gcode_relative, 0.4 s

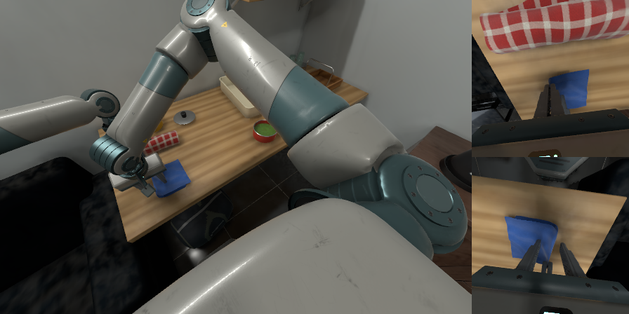R 496 57 24, 26 0 -97, 0 100 0, 50. L 553 57 39, -28 0 -96, 1 -100 0, 3. Base. Head -34 54. Camera 117 -40 545, 49 -33 -81, -56 -83 0

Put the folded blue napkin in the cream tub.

T1 G91 G1 X0.2 Y-0.1 Z0.3 A0.0 B0.0 C0.0 S31.5
T2 G91 G1 X0.0 Y0.0 Z0.0 A0.0 B0.0 C0.0 S5.7
